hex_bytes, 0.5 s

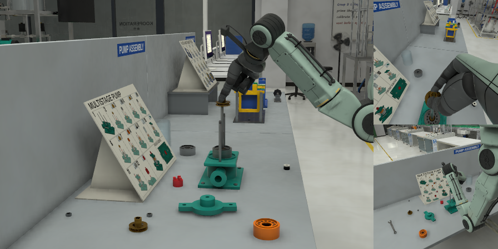R 107 193 1376, -51 85 15, 29 1 96, 3, tips 19 39 149, 22 69 150, 8 54 75, -13 51 68. Base. Camera 448, 0 20 98, 100 1 0

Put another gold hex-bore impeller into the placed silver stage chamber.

7E4800865800800800FFF800800800800800800800800800800800800800800800
